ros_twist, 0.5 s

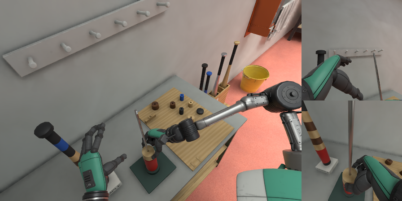R 538 58 199, -2 55 -84, 100 1 -2, 30, tips 14 15 124, 15 76 125, 6 45 63, -10 43 56, -22 42 51. L 542 162 412, 55 -71 -44, -66 -5 -75, 96, tips 15 12 123, 21 -106 124, 4 -106 125, -13 -107 122, -28 -104 102. Base. Camera 265 175 839, 57 -35 -75, -63 -77 -11

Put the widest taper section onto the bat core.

right_twist: {linear: {x: -0.001, y: -0.001, z: -0.014}, angular: {x: 0.00, y: 0.00, z: 0.00}}
right_gripper: {position: 0.015}
right_thumb: {thumb_x: 0.000, thumb_y: 0.000, thumb_z: 0.000}
right_index: {index_x: 0.000, index_y: 0.000, index_z: 0.000}
right_middle: {middle_x: 0.000, middle_y: 0.000, middle_z: 0.000}
right_ring: {ring_x: 0.000, ring_y: 0.000, ring_z: 0.000}
right_little: {little_x: 0.000, little_y: 0.000, little_z: 0.000}
left_twist: {linear: {x: 0.000, y: 0.000, z: 0.000}, angular: {x: 0.00, y: 0.00, z: 0.00}}
left_gripper: {position: 0.096}
left_thumb: {thumb_x: 0.000, thumb_y: 0.000, thumb_z: 0.000}
left_index: {index_x: 0.000, index_y: 0.000, index_z: 0.000}
left_middle: {middle_x: 0.000, middle_y: 0.000, middle_z: 0.000}
left_ring: {ring_x: 0.000, ring_y: 0.000, ring_z: 0.000}
left_little: {little_x: 0.000, little_y: 0.000, little_z: 0.000}
cmd_vel: {linear: {x: 0.000, y: 0.000}, angular: {z: 0.000}}
